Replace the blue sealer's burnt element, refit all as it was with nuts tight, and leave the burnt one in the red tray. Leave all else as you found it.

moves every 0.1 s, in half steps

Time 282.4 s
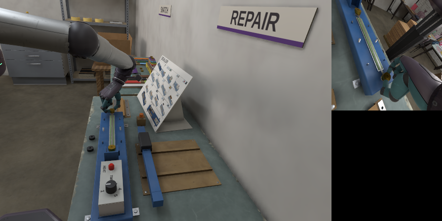C527 R450612452500600500438500421011t517529606i517565608m507545563r490543555l478542550e444526398

Rt500495501i499504500
R500498498
Rt500498500i500502500m500499503r500499502l500499501
Rm500499507r500498506l501498505
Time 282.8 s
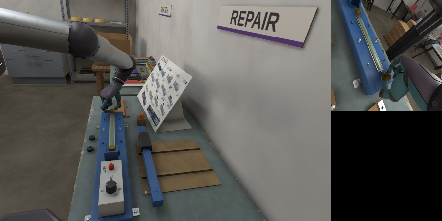C527 R451612452500600500438500421017t517525607i517569608m507544564r490542557l478542551e444526398

Rm500498507r500499504l500498504
Rm500499507r500497504l500498506
R498498498500504500500m500500505r500499505l500499504
R498498498500526500500l501499504
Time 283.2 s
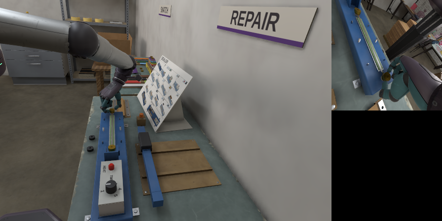C527 R451612452500600500437500422017t517524606i517569608m507543573r490539563l478539558e444527398

R496500497500552500500
R498500498500570500500r500500502
R498500500500574500500r500500501l500500501
R500500498500554500500
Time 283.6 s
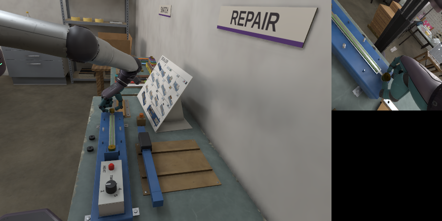C527 R450612452500600500413500451017t517524606i517569608m507544574r490540566l479539559e445529393

hold
hold
hold
R498498498
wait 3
R499498496
hold
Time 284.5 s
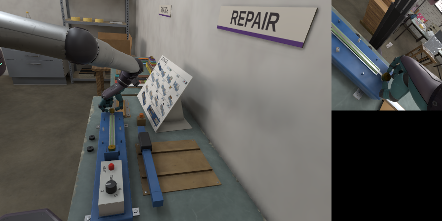C527 R451612452500600500410500457017t517524606i517569608m507544574r490540566l479539560e445529391

hold
hold
hold
Rt500505500i500495500
hold
